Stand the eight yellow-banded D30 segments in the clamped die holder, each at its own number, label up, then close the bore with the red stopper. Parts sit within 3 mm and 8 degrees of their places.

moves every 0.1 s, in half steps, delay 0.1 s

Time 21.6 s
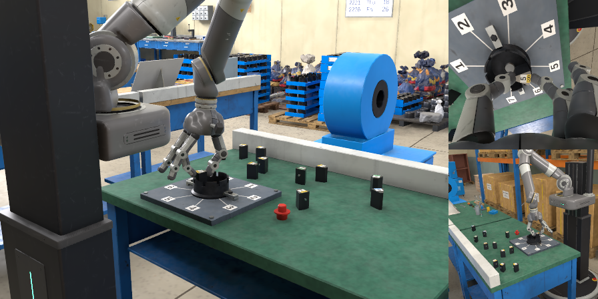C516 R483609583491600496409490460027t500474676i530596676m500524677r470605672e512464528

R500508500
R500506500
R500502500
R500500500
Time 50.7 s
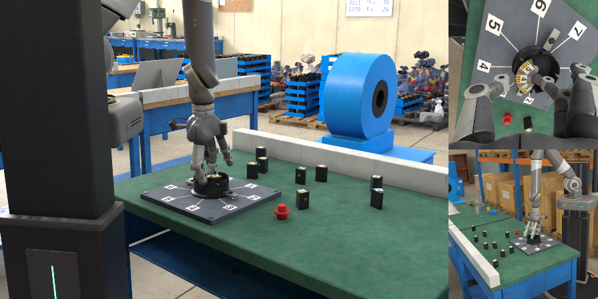C516 R487611578503600507536493593032t500472676i530599675m500527678r470607671e473446551

R500488500
R501476499500502500500
R506460497500508500500e480478451
R517450497500516500500t500499500i500508495r500506496e470474447
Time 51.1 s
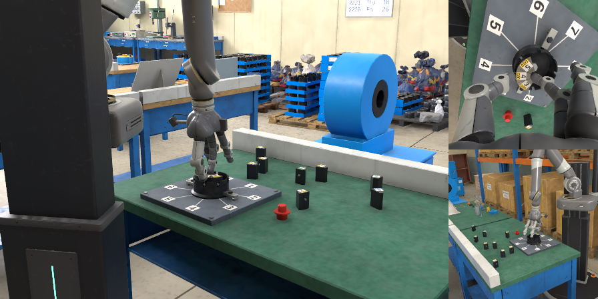C516 R487605578504600506538493592032t500472676i530599675m500527678r470607671e471443544

R539464493500538500500i500515491m500501500r500510493e482486461
R565484487501564501500t500495500i500516490m500504500r500513490e502500483
R586496482501586501500i500513491m500505500r500510492e516508498
R598500478501598501500i500507494r500508493
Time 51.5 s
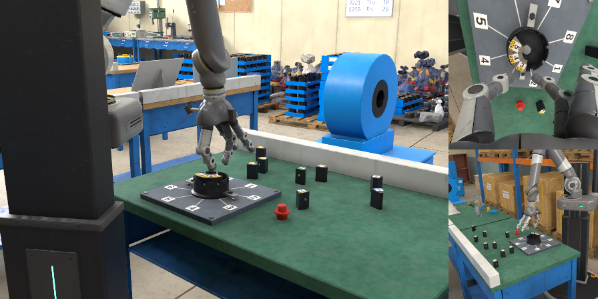C516 R500600575506600505575493566039t500468676i530616664m500530678r470619662e470442539

R601500478500600500500t500498500i500505496r500505496
R603500479499602499500i500505496r500504496
R603498482500602497500
R601498480500600497500i500505496
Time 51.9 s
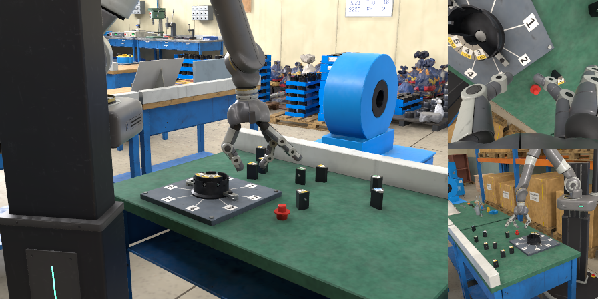C516 R523600571507600500600493493042t500467676i530621661m500532678r470623658e476446543

R604498477500600497500i500504496e533530526
R603500479498598496500e536534529
R590500483497590497500e533534529
R573502487499574499500e530532526
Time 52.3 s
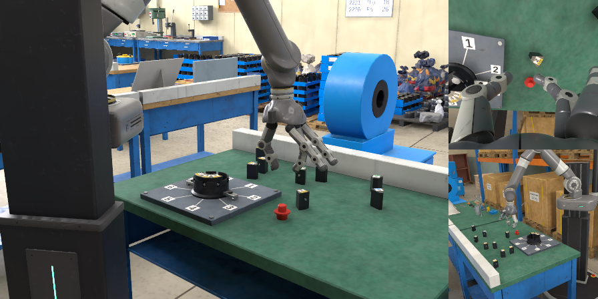C516 R545600566505600494568492427042t500466676i530624657m500532678r470624657e484454548

R548512490500548497500e525528521
R527526495500522497500
R510538498499508499500
R503542500
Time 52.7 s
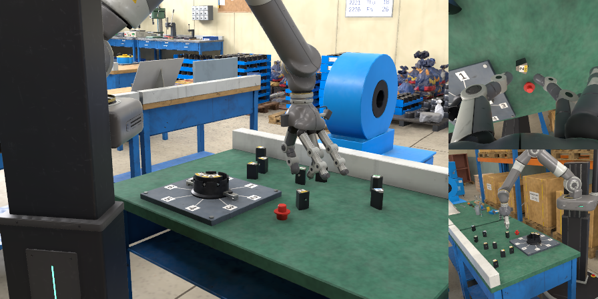C516 R552605565504600492548492413042t500466676i530625657m500532678r470624657e489460552

R499528499
R499512499
hold
hold
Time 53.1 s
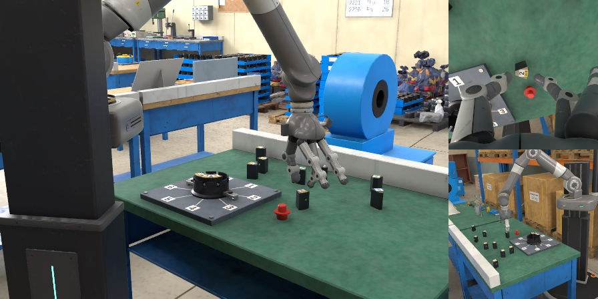C516 R552609565504600492549491413042t500466676i530625657m500532678r470624657e491462553

hold
R497508497
R496520496t500502500m500497500
R496532496t500503499i500499501m500496499r500499501
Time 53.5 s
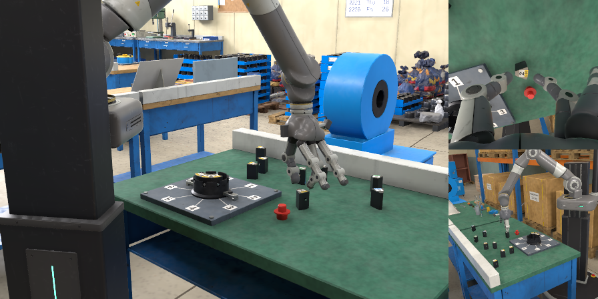C516 R551611564504600492549491413042t500467676i530625657m500531678r470624657e492463553

R499536499t500502500i500500501m500498500r500501500
R500526500t500504499i500499501m500495499r500499501
R499514501t500499500i500499500m500501500r500499500
Rt500504499i500499501m500495499r500499501
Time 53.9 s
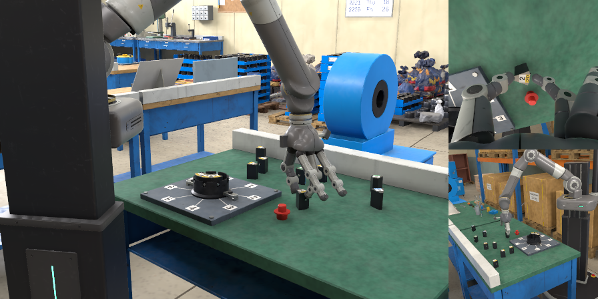C516 R551617564504600492549491413035t500469675i530622660m500527677r470622660e495467554

R500502500t500499501i500503497m500502501r500505496
Ri500505496r500505496
R500500500
Rr500501499
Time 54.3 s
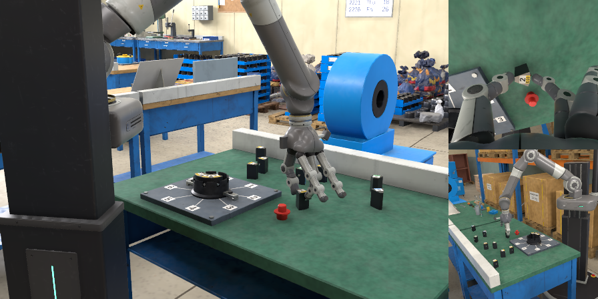C516 R551618564504600492549491413037t500469676i530624658m500529678r470625657e495467555

Ri500501499
hold
R499498501
hold
hold
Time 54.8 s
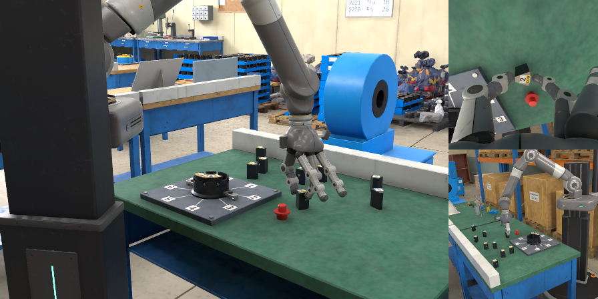C516 R551617565504600492549491413037t500468676i530625657m500529678r470625657e495467555

hold
Rt500506500m500495500
R500500500
Rt500506500m500495500
Rt500501499m500499499
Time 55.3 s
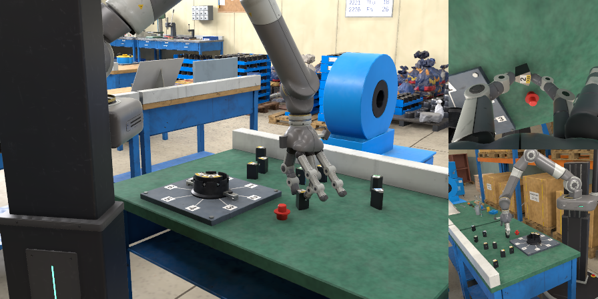C516 R551617565504600492549491413030t500473676i530625657m500525678r470625657e495467555

Rt500505498i500497503m500493498r500497502
Rt500509496i500493506m500486495r500493506
Rt500512496i500493506m500483494r500493506
Ri500492506r500492506
R500494500i500492506r500492506
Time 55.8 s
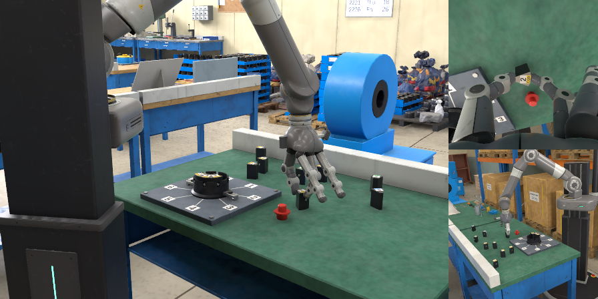C516 R551618564504600492549491413027t500474675i530619662m500524677r470618662e495467555

R500486500i500492506r500492506
R496464502i500492505r500492505
R489434503500496500500i500492505r500492505
R468412511500488500500i500493504r500492505e446436482
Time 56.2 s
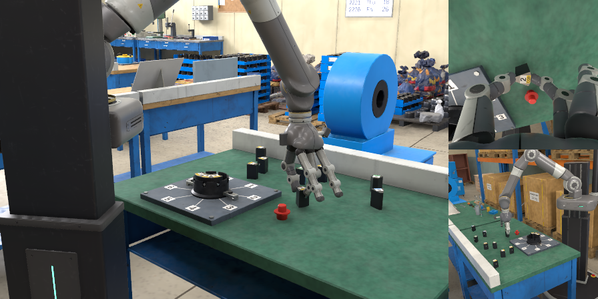C516 R551612565504600492549491413027t500474675i530608670m500524677r470608670e490461553

R440410523500478500500i500492504r500492504e429426479
R413428531500468500500
R395458538500462500500i500494503r500496502
R386482538499458501500i500494503r500495502
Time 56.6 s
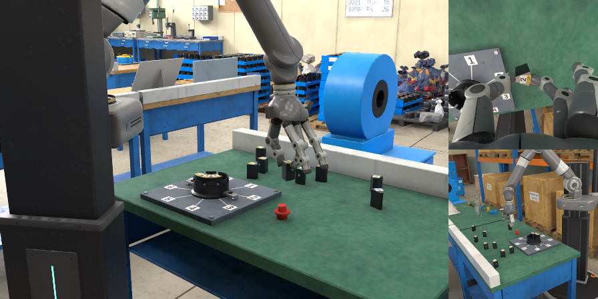C516 R536595570507600494565491424027t500474675i530600674m500524677r470599674e474447551

R385496540499458501500
R389500538500460503500
R391498537500460503500
R406498532499464501500
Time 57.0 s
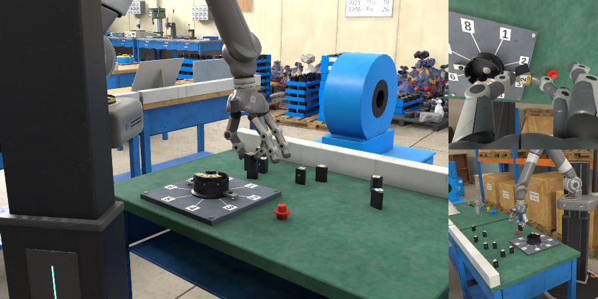C516 R511594578508600496585491449027t500474675i530595676m500524677r470595676e461440553

R430498524499474501500
R458500515500486503500
R483502506501494501500
R496506502e511504497
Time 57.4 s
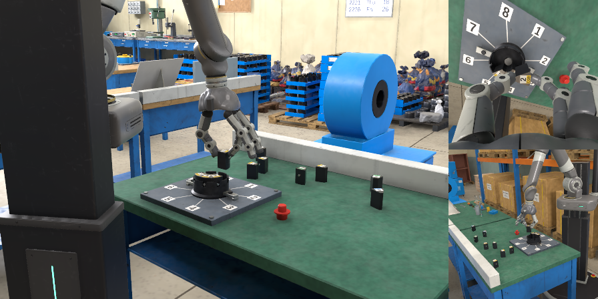C516 R497594583509600497593491464027t500474675i530595677m500524677r470594676e457438554

R499512501e517508502
R500512500e513508507
R500506500e506506506
Re500504500
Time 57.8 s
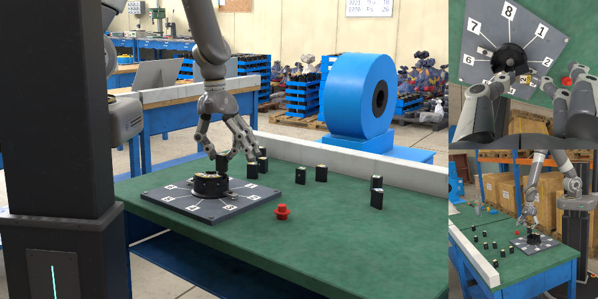C516 R497597583508600497593491465027t500474675i530595677m500524677r470594676e459439555

hold
R501498499
hold
hold
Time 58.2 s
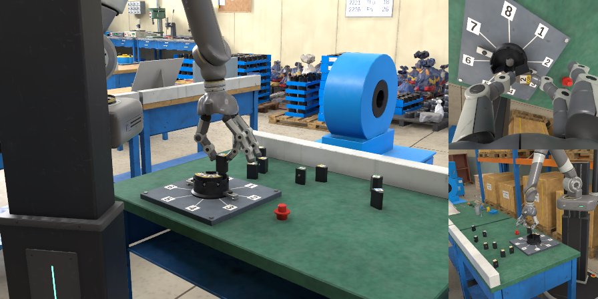C516 R497597583508600497593491465027t500474675i530595677m500524677r470594676e459440555

R499502499
R499506499
R499508499
R499508499
